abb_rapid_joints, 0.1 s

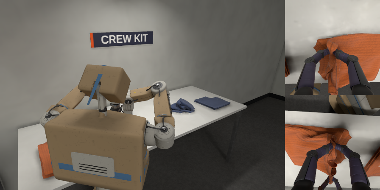R joints 116 -5 -107 98 -64 16 59, 351 -10 916, 7 8 -99, -71 70 0, 0, tips 0 -5 146, 0 12 146. L joints 116 -6 -128 66 -65 30 -64, 491 126 916, 10 10 -99, 71 -71 0, 1, tips 0 5 146, 0 -12 145. Torso joints 454. Base. Camera -645 -319 1633, 91 18 -37, 20 -98 1
T_ROB_R: MoveAbsJ [116.1,-4.8,-107.2,97.7,-64.3,15.9,58.7], vmax, fine, tool0;
T_ROB_R: g_MoveTo 0.5;
T_ROB_R: Set_thumb [0.0,-5.4,145.8];
T_ROB_R: Set_index [0.0,11.7,145.5];
T_ROB_L: MoveAbsJ [115.7,-5.9,-128.4,66.2,-65.2,30.4,-63.7], vmax, fine, tool0;
T_ROB_L: g_MoveTo 0.9;
T_ROB_L: Set_thumb [0.0,5.3,145.8];
T_ROB_L: Set_index [0.0,-12.2,145.4];
Set_torso [453.9];
Set_base [0.0,0.0,0.0];

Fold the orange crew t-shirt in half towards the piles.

T_ROB_R: MoveAbsJ [116.0,-4.1,-107.6,97.4,-64.2,16.0,57.9], vmax, fine, tool0;
T_ROB_R: g_MoveTo 0.0;
T_ROB_R: Set_thumb [0.0,21.9,128.2];
T_ROB_R: Set_index [0.0,-26.7,121.0];
T_ROB_L: MoveAbsJ [115.2,-7.5,-129.4,63.3,-65.1,31.6,-64.5], vmax, fine, tool0;
T_ROB_L: g_MoveTo 0.0;
T_ROB_L: Set_thumb [0.0,-22.3,128.1];
T_ROB_L: Set_index [0.0,26.4,120.7];
Set_base [-4.5,5.4,0.0];
